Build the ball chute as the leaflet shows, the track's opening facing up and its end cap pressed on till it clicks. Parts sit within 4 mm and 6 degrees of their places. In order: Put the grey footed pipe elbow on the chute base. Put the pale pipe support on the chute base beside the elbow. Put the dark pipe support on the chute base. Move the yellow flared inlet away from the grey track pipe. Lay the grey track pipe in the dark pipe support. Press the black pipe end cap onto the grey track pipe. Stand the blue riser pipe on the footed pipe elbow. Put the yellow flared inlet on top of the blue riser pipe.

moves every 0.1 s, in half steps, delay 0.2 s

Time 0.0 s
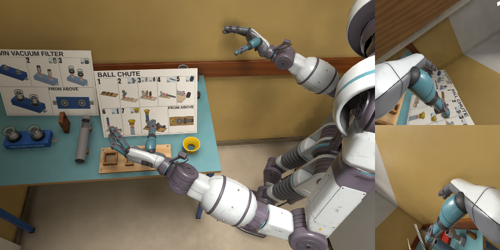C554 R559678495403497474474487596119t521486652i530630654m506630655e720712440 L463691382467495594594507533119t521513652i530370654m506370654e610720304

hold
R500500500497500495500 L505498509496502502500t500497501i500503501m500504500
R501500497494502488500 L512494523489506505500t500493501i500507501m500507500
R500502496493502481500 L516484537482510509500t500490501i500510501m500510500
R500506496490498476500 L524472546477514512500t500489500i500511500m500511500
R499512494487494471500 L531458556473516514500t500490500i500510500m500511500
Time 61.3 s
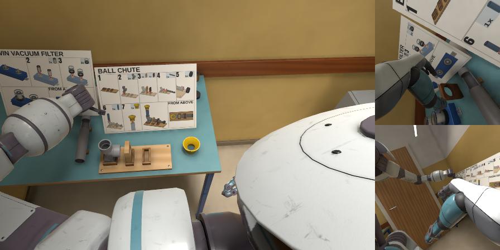C554 R555701315427531439431463562119t521486652i530630654m506630654e668693236 L385722421443582491516500401056t521494653i521390654m508446593e381641297

hold
hold
L492514498t500496500i500504500
L484528497
L478536496t500490500i501510501m500500498
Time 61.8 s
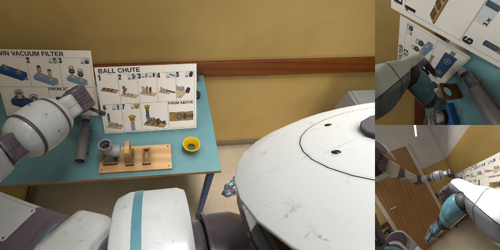C554 R555701315427531439431463562119t521486652i530630654m506630654e668693236 L384723421443582491516500401056t521494653i521390654m508446593e381642297

L475536497t500498500i500502500m500500501e500504500
L478532496m500500501
L479526497m500500501
L486520498i500499500
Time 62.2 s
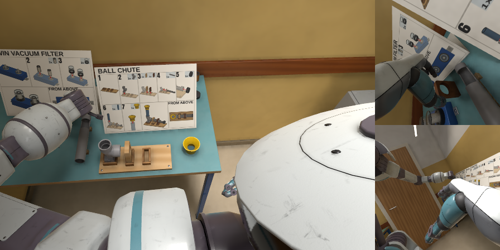C554 R555701315427531439431463562119t521486652i530630654m506630654e668693236 L379730420443582491516500401045t521487653i522397655m508446593e381643297

L490516498
L495508497
L498502499
hold
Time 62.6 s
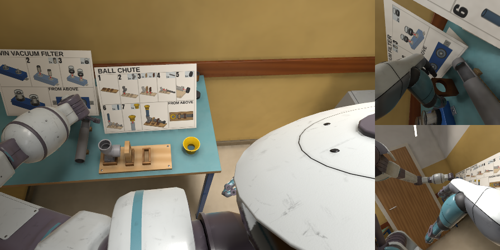C554 R555701315427531439431463562119t521486652i530630654m506630654e668693236 L377734420443582491516500401049t521489653i521395654m508446593e382644297

hold
Lt500496500i500504500
Lt500495500i500506500
Lt500495500
Lt500495500i500505500
Lt500496500i500505500
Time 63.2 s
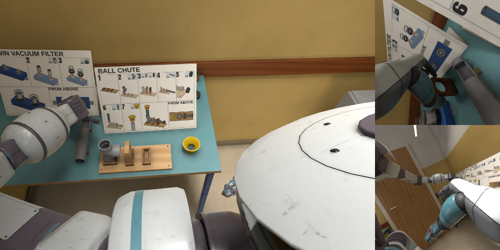C554 R555701315427531439431463562119t521486652i530630654m506630654e668693236 L377734420443582491516500401043t521486653i521399654m508446593e382644297

Lt500496500i500505500
Lt500496500i500505500
Lt500496500i500505500
Lt500498500i500502500
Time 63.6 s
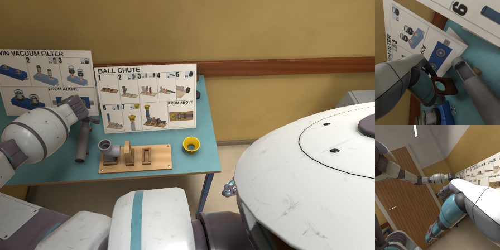C554 R555701315427531439431463562119t521486652i530630654m506630654e668693236 L377734420443582491516500401036t521481653i521405654m508446593e382644297

Lt500491499i501509499m500500497
Lt501484498i502516498m500501496
Lt501482497i502518497
Lt502480497i503520497m500500496
Lm500500496
Lm500500496
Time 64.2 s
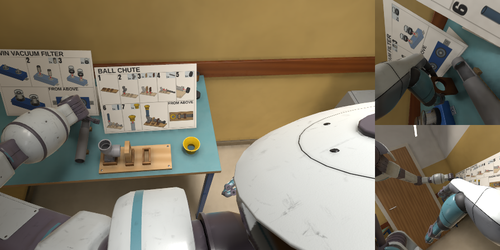C554 R555701315427531439431463562119t521486652i530630654m506630654e668693236 L376734420443582491516500401032t521479653i522407654m509447589e382644297

Lt501480497m500500496
hold
L500488500m500500496
L500464500
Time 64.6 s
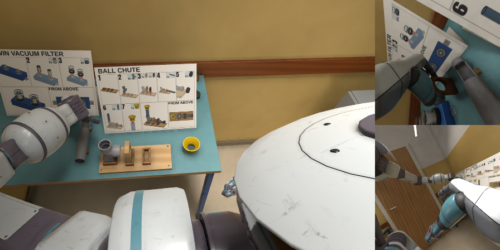C554 R555701315427531439431463562119t521486652i530630654m506630654e668693236 L377734420443582491516500401032t522480653i522407655m509446584e382644297

L510440498497498492500m500499497
L527428490495496482500
L549430481492494479500
L572440474492494479500m500499498e489470490
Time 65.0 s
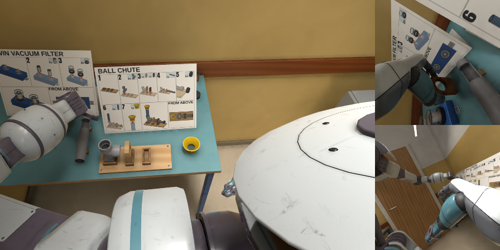C554 R555701315427531439431463562119t521486652i530630654m506630654e668693236 L378726419446584490517499401033t522479653i522407655m509446580e379639294

L590450473494496480500e492476494
L595456471495498482500e496484498
L598462470495498487500e498492504
L599464471496498489500
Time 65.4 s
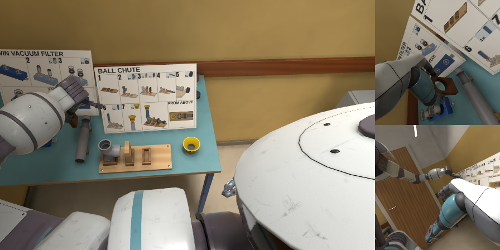C554 R555701315427531439431463562119t521486652i530630654m506630654e668693236 L395713413459590485519492402033t522479653i522407655m509444578e378634292

L599466471495498491500
L600462474497500492500
L602464475497500492500
L601466472e511504529
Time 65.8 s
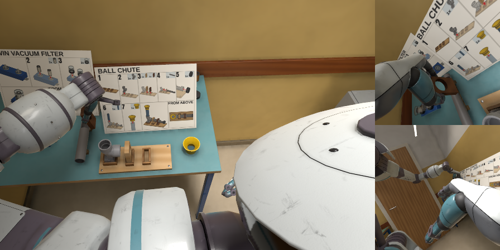C554 R555701315427531439431463562119t521486652i530630654m506630654e668693236 L416705407466592483519489402033t522479653i522407655m509444578e378634294

L602470470498502499500
L604478467499504502500
L604492462500504504500
L603504459501504507500
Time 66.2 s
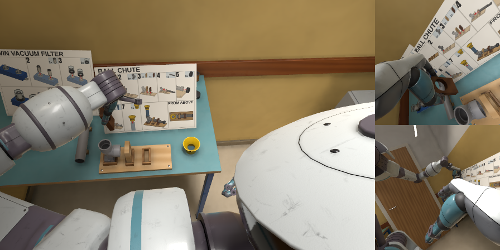C554 R555701315427531439431463562119t521486652i530630654m506630654e668693236 L438698400468593483518488402033t522479653i522407655m509444578e381637301

L598524455501504512500e533538548
L588546453504504515500e537546548
L573562457505504518500e541554541
L558576461502506519500e542560533
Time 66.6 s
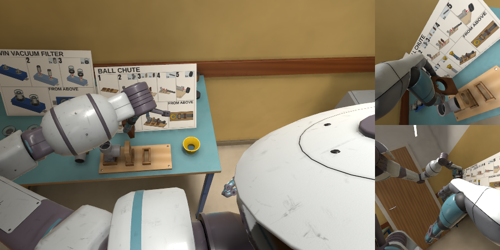C554 R555701315427531439431463562119t521486652i530630654m506630654e668693236 L458701391461591486515492401033t522479653i522407655m509444578e388645310

L541574473505506518500e539552525
L526572481504504515500e532544517
L516558490502504514500e525532512
L509542495502504510500e518522508
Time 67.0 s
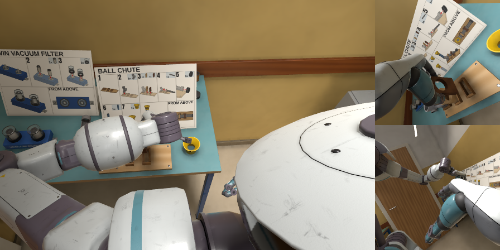C554 R555701315427531439431463562119t521486652i530630654m506630654e668693236 L469716383449586492512497401033t522479653i522407655m509444578e396656315

L503528497502502505500
hold
hold
L500500500
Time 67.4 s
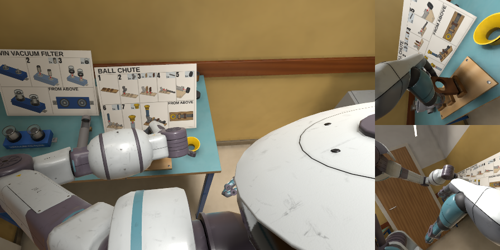C554 R555701315427531439431463562119t521486652i530630654m506630654e668693236 L470724382444582494510500401033t522479653i522407655m509444578e398660316

Lt502480497
hold
hold
hold
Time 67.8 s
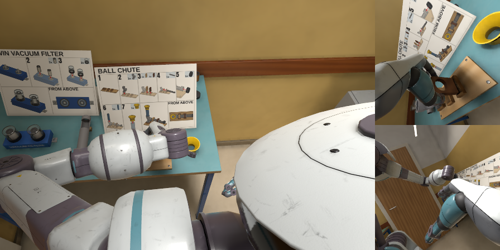C554 R555701315427531439431463562119t521486652i530630654m506630654e668693236 L470724383444582494510500401033t522479653i522407655m509444578e398660316

hold
L500498500
hold
L500498500
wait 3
L498504499499500502500
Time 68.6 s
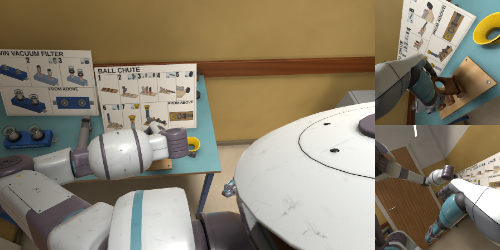C554 R555701315427531439431463562119t521486652i530630654m506630654e668693236 L470724383444583494510500401033t522479653i522407655m509444578e398660316

L498508499
L500510500
L500510500502500501500
L500510500
L500510500
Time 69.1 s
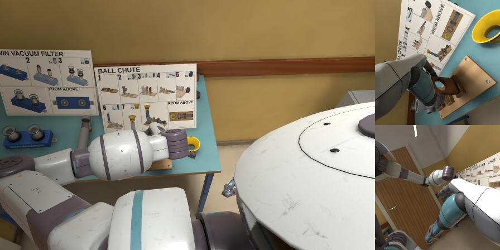C554 R555701315427531439431463562119t521486652i530630654m506630654e668693236 L470725383443582494510500401033t522479653i522407655m509444578e398661316

L500508500
L500510500
L500510500
L500510500
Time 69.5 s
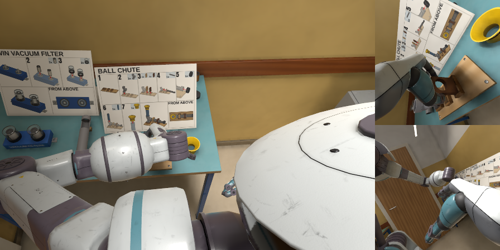C554 R555701315427531439431463562119t521486652i530630654m506630654e668693236 L470727383443582494510500401033t522479653i522407655m509444578e399661316

L500508500
L500508500
L500508500
L500506500
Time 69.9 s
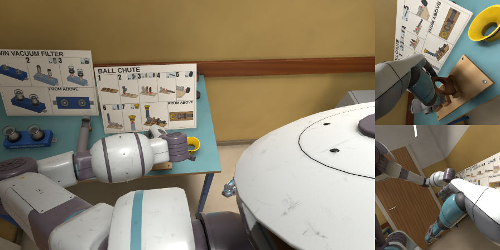C554 R555701315427531439431463562119t521486652i530630654m506630654e668693236 L470730383443582494510500401033t522479653i522407655m509444578e399662315

L500506500
L500506500
hold
hold
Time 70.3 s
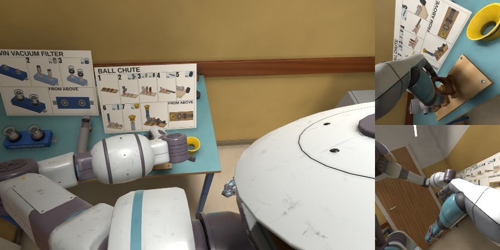C554 R555701315427531439431463562119t521486652i530630654m506630654e668693236 L470731383443582494510500401033t522479653i522407655m509444578e399663315

R499498502503500499500 L500500500
hold
R500498500500500500500
hold
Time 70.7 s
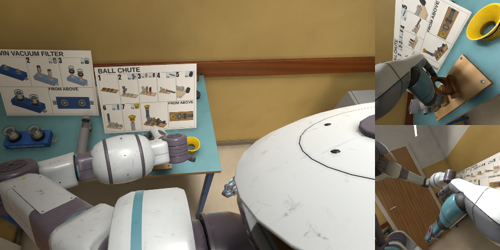C554 R555701315427532439431462562119t521486652i530630654m506630654e668693236 L470731382443582494510500401033t522479653i522407655m509444578e399663315

R500498500 L500500500
hold
hold
hold
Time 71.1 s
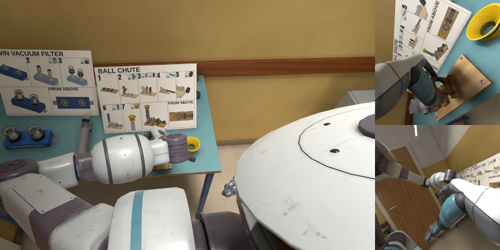C554 R555700315427532439431463562119t521486652i530630654m506630654e668693236 L470731382443582494510500401033t522479653i522407655m509444578e399663315

Lt502486498i501513498
Lt500496500i500504500
Lt500501500i500499500
hold
Lt500501500i500499500
hold
Lt500503500i500497500
Lt500507500i500492500m500501505
Lt500508500m500502509
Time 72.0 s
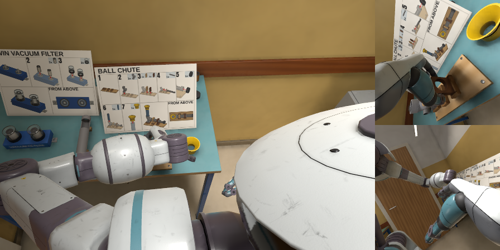C554 R555700315427532439431462562119t521486652i530630654m506630654e668693236 L470731383443582494510500401037t521482653i521404655m509444578e399663315

Lt500504500m500502509
Lm500500508
Lt500499500m500499506
hold
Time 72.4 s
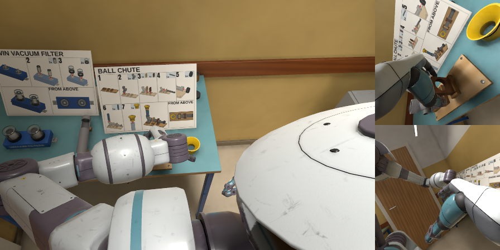C554 R555700315427532439431462562119t521486652i530630654m506630654e668693236 L470731383443582494510500401046t521488653i521397655m509447588e399663315

Lm500500503
hold
Lm500500501
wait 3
L499496502
L500492504
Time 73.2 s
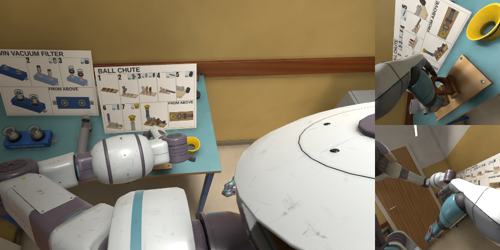C554 R555700315427532439431462562119t521486652i530630654m506630654e668693236 L470731383443582494510500401046t522488653i521397655m509446593e399663315

L501492503
L500496500
hold
hold
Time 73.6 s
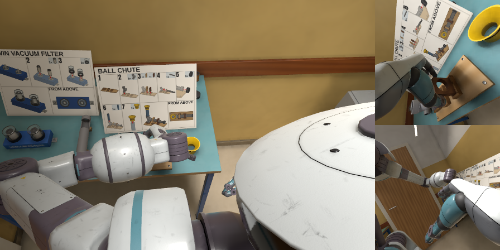C554 R555700315427532439431462562119t521486652i530630654m506630654e668693236 L470730383443582494510500401046t522488653i521397655m509446593e399662315

L513486500t500502500i500498500
L525470498t500505500i500494500
L531462499501500494500t500508500i500491500
R502500501 L527466499503498488500t500507500
L520478500507496479500
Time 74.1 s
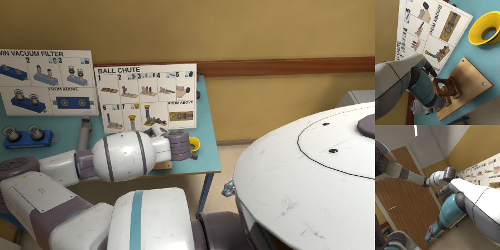C554 R555700315427532439431462562119t521486652i530630654m506630654e668693236 L473725383444582495510500401051t521490654i521393655m509446593e401663318

L511494501511494472500e479494470
L509504504512494466500e473492463
L513506506512492464500
L516510508512492466500
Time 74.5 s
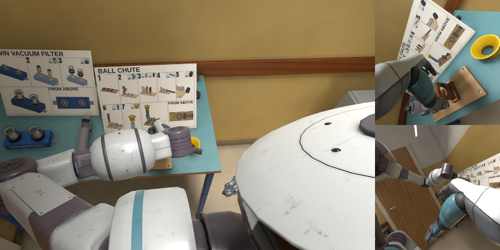C554 R555700315427532439431462562119t521486652i530630654m506630654e668693236 L478722383458591498514504401059t521496654i521388655m509446593e397662313

L517508510513492467500
L520512509512492466500
L520514509512492464500
L522514510512490464500e489504466
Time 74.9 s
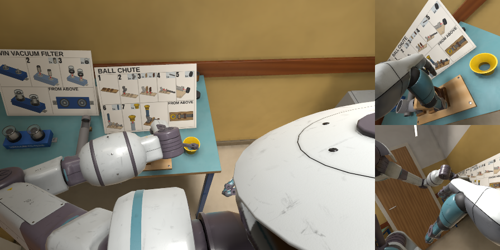C554 R555700315427532439431462562119t521486652i530630654m506630654e668693236 L483724385483598504522508403059t521496654i521388655m509446593e394663305

L522516510512490466500
L524516511512490466500
L525520507512490466500
L528518506512488466500
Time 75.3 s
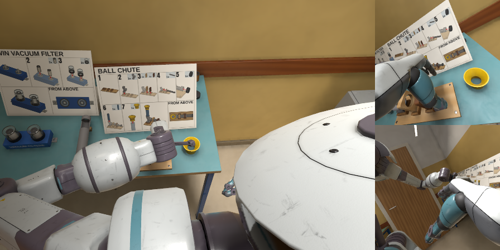C554 R555700315427532439431462562119t521486652i530630654m506630654e668693236 L489727388508599511531508405059t521496654i521388655m509446593e392665298

L529518505512488466500
L530520503512488466500e507524470
L530522501511488467500e509526471
L532522497512486470500e513532471
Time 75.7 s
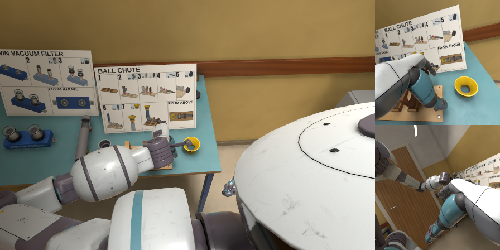C554 R555700315427532439431462562119t521486652i530630654m506630654e668693236 L496731389531593520541506409059t521496654i521388655m509446593e393670292

L533520495511486472500
L530520496509488476500
L526522497507488481500
L522522499506490487500
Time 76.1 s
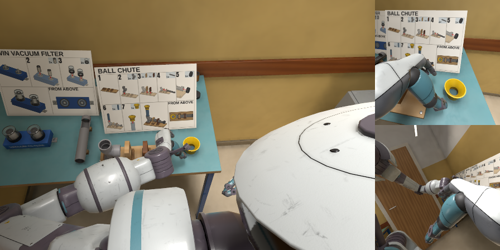C554 R555700315427532439431462562119t521486652i530630654m506630654e668693236 L504735389548583530551502414059t521496654i521388655m509446593e397677286

L519518502503492493500
L510512502502496496500
hold
L500500500
